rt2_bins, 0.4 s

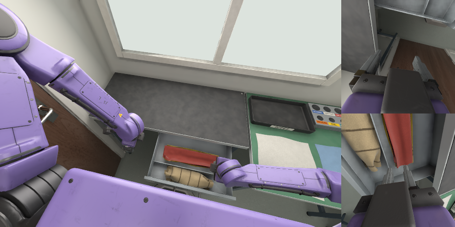R 295 -170 774, 28 -1 -96, 96 -1 28, 30. L 320 231 861, 14 20 -97, -99 1 -14, 90. Base. Head 12 58. Camera 118 14 1477, 52 11 -85, 21 -98 0

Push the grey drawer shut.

0 107 155 136 129 160 128 181 128 128 128 128 128 128 11 128 128 128 128 128
